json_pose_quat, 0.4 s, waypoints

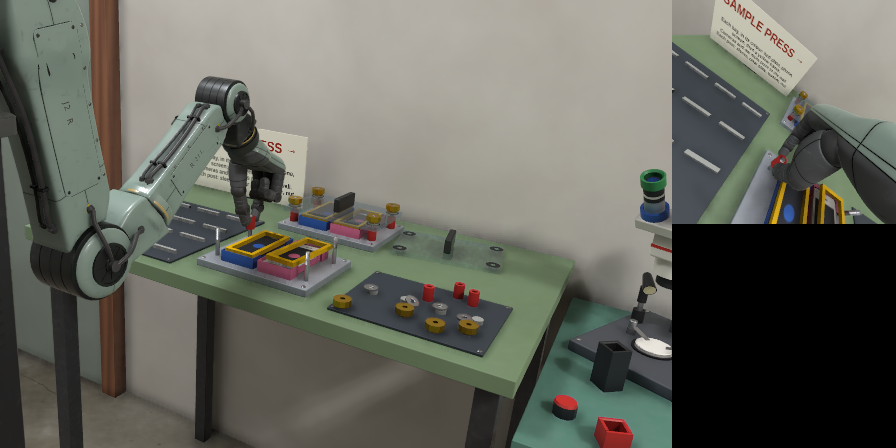R 563 -55 61, 1 1 -100, 99 -16 1, 3, tips 19 41 148, 21 73 150, 8 54 78, -13 50 69. Camera -491 -542 431, 91 27 -31, 31 -95 8
{"arm": {"position": [0.563, -0.055, 0.061], "rotation": [0.003, 0.762, 0.648, 0.007], "gripper": 0.003, "thumb": [0.019, 0.041, 0.148], "index": [0.021, 0.073, 0.150], "middle": [0.008, 0.054, 0.078], "ring": [-0.013, 0.050, 0.069]}}

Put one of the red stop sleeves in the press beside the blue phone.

{"arm": {"position": [0.563, -0.056, 0.036], "rotation": [0.004, 0.762, 0.648, 0.008], "gripper": 0.000, "thumb": [0.020, 0.046, 0.146], "index": [0.022, 0.068, 0.148]}}
